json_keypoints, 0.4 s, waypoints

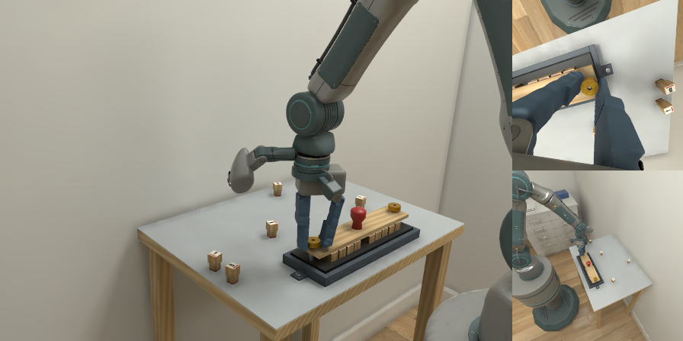R 433 -31 62, 0 1 -100, 66 75 1, 25. Camera -35 643 494, 63 -70 -34, -74 -67 2
{"arm": {"points": [433.9, -32.1, 182.1, 418.7, -47.7, 62.0, 448.1, -13.9, 62.3]}}

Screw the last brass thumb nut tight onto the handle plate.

{"arm": {"points": [438.2, -42.2, 181.1, 428.5, -40.8, 61.1, 448.3, -43.0, 61.2]}}
